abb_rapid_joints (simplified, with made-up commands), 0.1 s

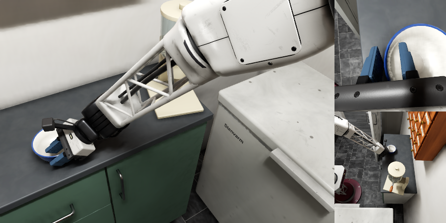R joints -16 7 28 106 82 44 34, 730 334 47, 18 76 -62, 97 -1 26, 30. Camera 223 340 649, 58 -42 -70, -53 -84 6
MoveAbsJ [-15.8,6.6,28.3,106.1,81.8,43.8,33.7], v10, fine, tool0;
g_MoveTo 29.5;

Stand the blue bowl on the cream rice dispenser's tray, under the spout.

MoveAbsJ [-15.7,6.5,28.3,106.2,81.8,43.8,33.6], v10, fine, tool0;
g_MoveTo 0.0;
